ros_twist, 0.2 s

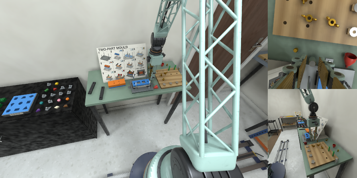R 730 -105 54, 0 0 -100, -100 0 0, 32. Camera 56 195 726, 63 -13 -76, -20 -98 0

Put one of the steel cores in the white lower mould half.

twist: {linear: {x: -0.001, y: -0.001, z: 0.000}, angular: {x: 0.00, y: 0.00, z: 0.04}}
gripper: {position: 0.010}
